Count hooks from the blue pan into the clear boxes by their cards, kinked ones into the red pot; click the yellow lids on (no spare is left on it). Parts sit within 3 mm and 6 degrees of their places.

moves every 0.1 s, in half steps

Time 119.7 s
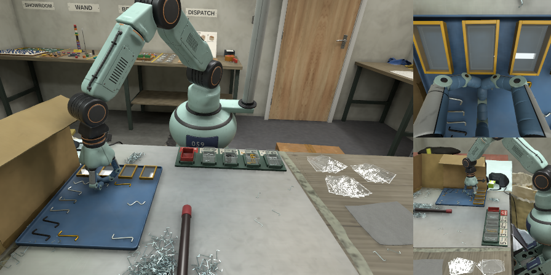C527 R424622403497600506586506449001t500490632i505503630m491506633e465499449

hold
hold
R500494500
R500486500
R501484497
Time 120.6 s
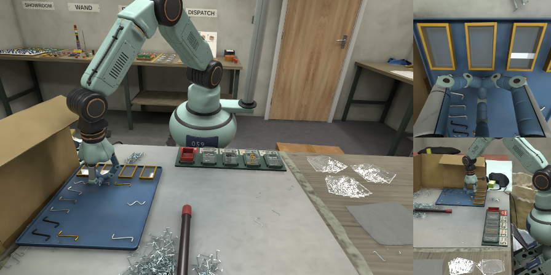C527 R424618403497600506586506449000t500492634i505503633m493504633e466498451

R500500500t500503497i496497497m505497496
Rt500502497i498498497m503498497
Rt500497498i503501499m498501498
Rt500492499i508504500m494504499
Rt500492500i509505501m493504500
Ri507504501
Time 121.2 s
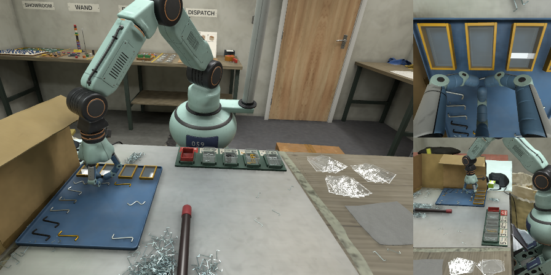C527 R424618403497600506586506449013t500485633i513507633m487507633e466498451

hold
Rt500499500i501501500
hold
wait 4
R500486500
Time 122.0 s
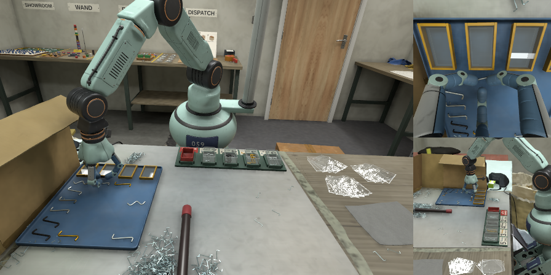C527 R424618403497600506586506449017t500483633i515509633m486508633e466498451

R500470500500496500500
R504472498499486498500
R507484497501476497500
R509496496501470497500
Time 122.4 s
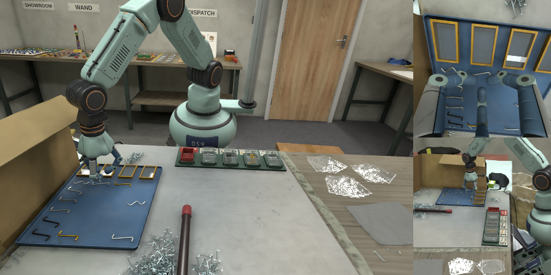C527 R425613403497600506592505460017t500483633i515509633m486508633e468495452

R507500497500470496500
R506500499500476496500
R504500500501484497500
R504500498502490499500
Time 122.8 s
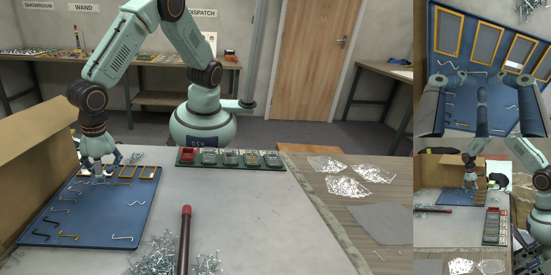C527 R427613402498600506597503476017t500483633i515509633m486508633e468495452

hold
hold
hold
hold
R509498496497510497500t500492500i507504500m493504500
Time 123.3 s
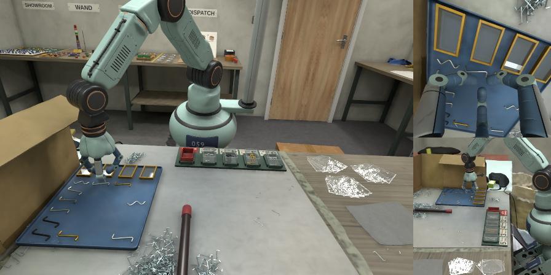C527 R427613402499600506597503476018t500483633i515509633m486508633e468495452

R520496491493520494500t500484502i517510505m483510505
R529492487490528491500t500482506i518510507m482510507
R535490485489534490500t500487506
R531492487490530491500i506503503
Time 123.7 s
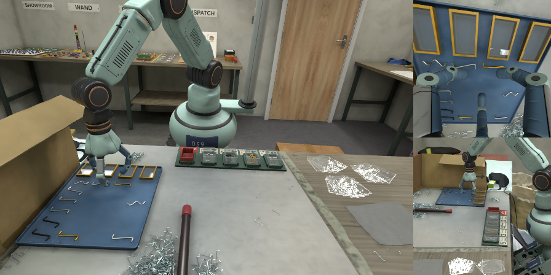C527 R433612400505600499590495458055t500465638i531518639m469518639e470493453

R522496491493520494500
R511498495497510497500
hold
hold
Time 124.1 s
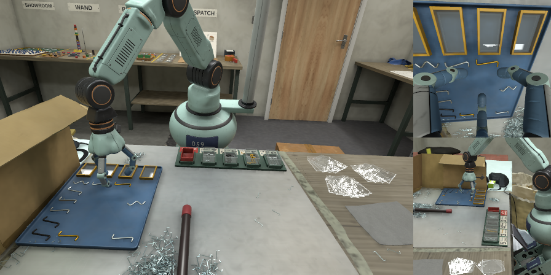C527 R436611398507600495586492449059t500463639i533519640m467519640e471492454

Rt500499501
hold
hold
R498518501
R498534501
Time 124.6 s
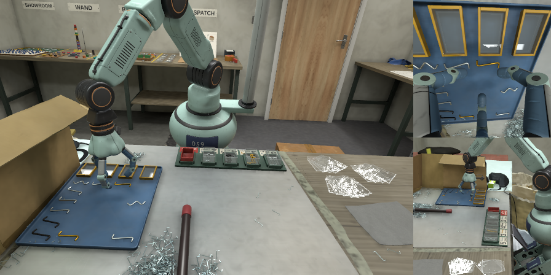C527 R436612398507600495586491449060t500462640i533519640m467519640e470493454

R498538501
R500530500
R500516500
R500506500
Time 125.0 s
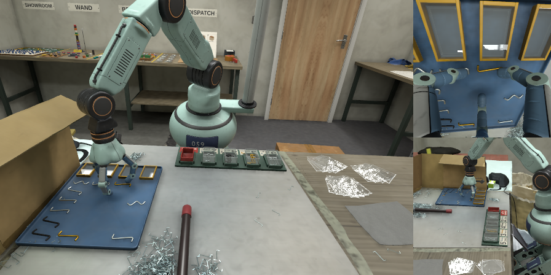C527 R436618398507600495586492449060t500463640i533519640m467519640e469495451

Rt500499500
hold
R501504497
R503502488t500498501
R505502476
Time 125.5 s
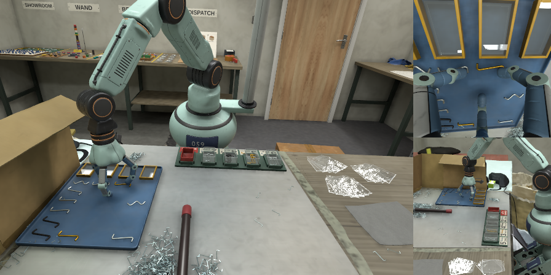C527 R436619397507600496586492449060t500461640i533519640m467519640e469496451

R504500470
R505498467t500501500
R504500474499500498500t500501500
R505502481
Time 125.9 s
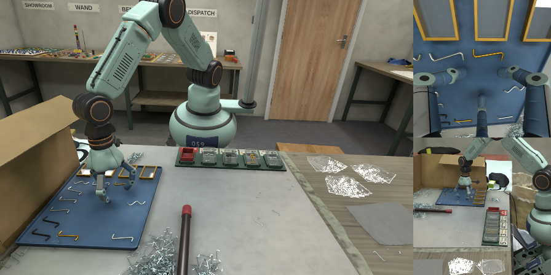C527 R437619391508600496586491449060t500462640i533519640m467519640e469499448

R502502488
hold
R500500500
hold
R498498501
R496488506
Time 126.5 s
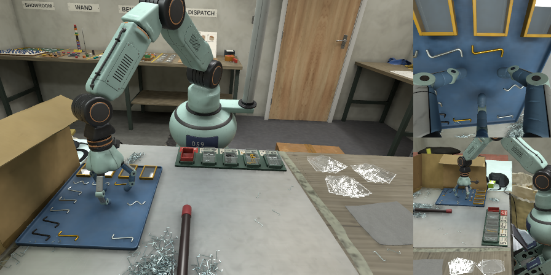C527 R437619390508600495586491449060t500462640i533519640m467519640e469500447

R489478516503500501500
R478482535507498501500
R469496550509498501500
R474510542507500501500
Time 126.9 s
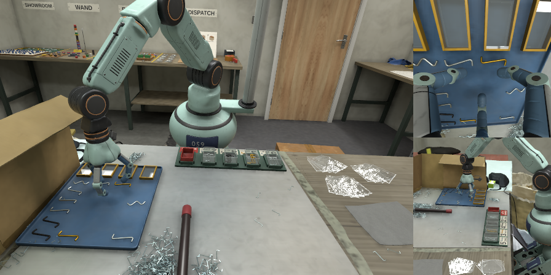C527 R433616397507600499586493450060t500462640i533519640m467519640e468497450

R487518521
R497518503
R502512495
R503506488
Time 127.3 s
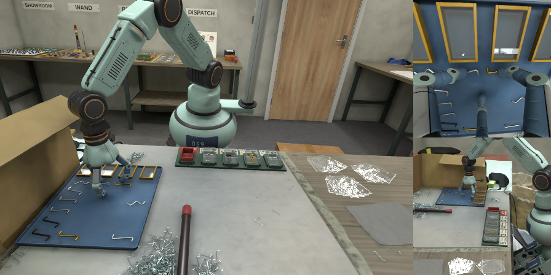C527 R431619399507600501586494449060t500462640i533519640m467519640e466499450

R505502482
R505500481
R505500481
R505500481
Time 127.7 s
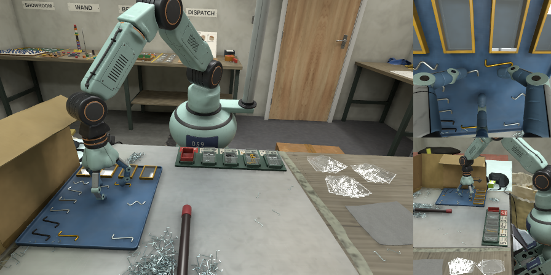C527 R432619395507600501586495449060t500462640i533519640m467519640e467500448

R505502482
hold
R501500497
Rt500499500
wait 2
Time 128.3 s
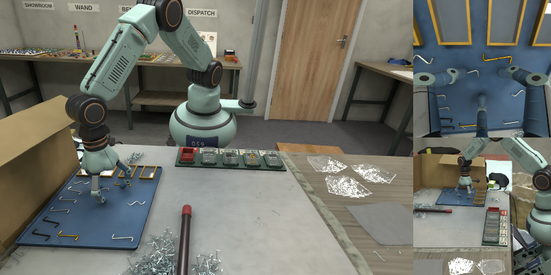C527 R433619393507600501586495449060t500462640i533519640m467519640e467501447

R499488498t500506496i490494493m510495493
R498476501t500512493
R494468502501494502500i491495494m509495494
R492468506499486503500t500507496i494497497m507496497
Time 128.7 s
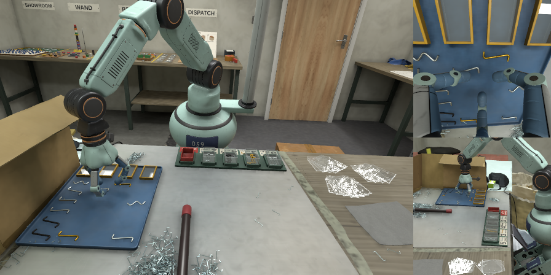C527 R433616393507600501586495450042t500470635i525514634m475514634e468499449

R484478509498474505500i494497499
R476494515499464507500t500502499m505497499
R478500514499468507500t500504500i495497500m504497500
R487500510499478507500t500506500i496497500m504498500
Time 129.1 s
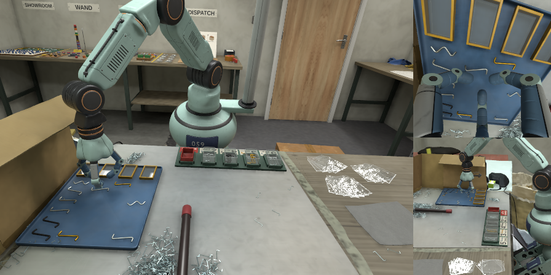C527 R428612395502600500596499471028t500475632i518511633m482511632e468497451

R493498505500488504500i496498500m504498500
Rt500504500
Rt500504500
Rt500501499i497498498m502499499
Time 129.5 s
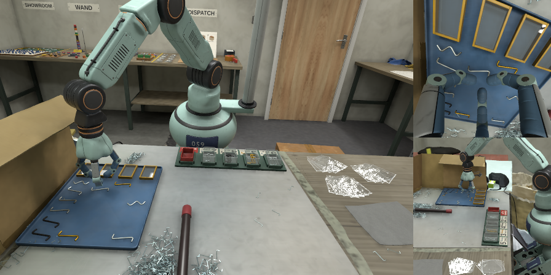C527 R427612396500600500597501476019t500481633i515509633m485509632e468496451

Rt500503498i495497497m505497497
Rt500501500i501500500m500500501
Ri502501501
hold
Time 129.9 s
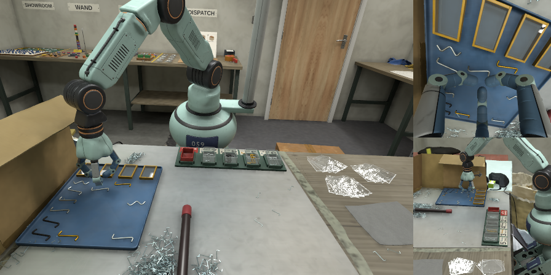C527 R427612396500600500597501476015t500483632i513508632m487508632e468496451

R500504500
R500522504m499500500
R497542508
R496546506
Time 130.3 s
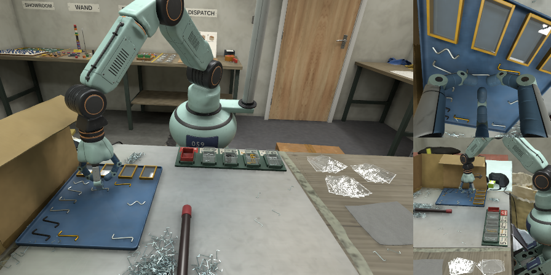C527 R427617397500600500597500476017t500483632i514508632m486508633e467498450

R498542505
R500522504
R501508502
hold
